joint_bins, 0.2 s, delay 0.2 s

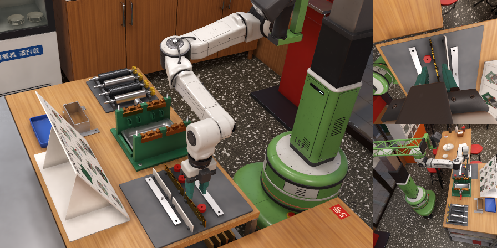R joints 4 82 -101 96 81 -80 4, 776 342 925, 0 0 -100, 100 1 0, 36. Torso joints 471. Base. Camera 1322 1177 1953, -40 -68 -61, -88 46 6

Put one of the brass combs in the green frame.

128 127 127 128 127 128 128 98 128 128 128 128
